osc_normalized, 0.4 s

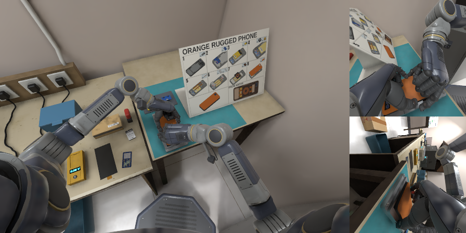R 413 59 23, 66 35 -67, -47 88 0, 58, tips 15 -3 124, 15 97 125, 6 44 74, -10 40 66, -22 39 59. L 432 66 37, -37 -21 -90, -47 88 -1, 41, tips 15 -8 124, 15 -85 126, 6 -43 74, -10 -40 66, -21 -39 60. Base. Head 6 56. Camera 103 8 604, 55 6 -83, 11 -99 0

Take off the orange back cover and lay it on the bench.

[0.000, 0.000, 0.000, 0.000, 0.000, 0.000, -0.03, -0.001, 0.033, 0.001, 0.000, -0.042, 0.000, 0.000, 0.000, 0.000, 0.000, 0.000, 0.000, 0.000, 0.000, 0.000, 0.000, 0.000, 0.000, 0.000, 0.000, 0.000, 0.55, 0.002, -0.038, -0.008, 0.001, 0.040, -0.006, 0.000, -0.001, -0.025, 0.001, 0.001, -0.025, 0.002, 0.000, -0.015, 0.000, 0.000, 0.000, 0.000, 0.000]
